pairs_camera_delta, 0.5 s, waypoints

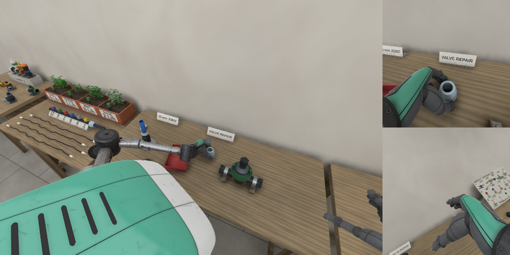R 382 188 414, -18 -35 92, 90 -44 1, 96, tips 15 -12 123, 21 106 124, 4 106 125, -13 107 122, -28 104 102. L 97 133 920, 60 55 58, 9 68 -73, 45, tips 15 -15 124, 24 -74 125, 6 -75 125, -10 -40 66, -22 -39 60. Base. Camera 748, -4 -73 -68

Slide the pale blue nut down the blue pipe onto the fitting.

R: position x=+0 y=+0 z=+0 | L: position x=-17 y=-27 z=-20 rotation rx=-0.1 ry=-2.3 rz=-2.1 grip=-17 thumb thumb_x=+1 thumb_y=-13 thumb_z=-1 index index_x=-1 index_y=+7 index_z=-1 middle middle_x=+0 middle_y=+8 middle_z=-1 ring ring_x=+0 ring_y=+0 ring_z=-5 little little_x=+2 little_y=+0 little_z=-5 | base forward=+0 left=+0 turn_left=+0.0
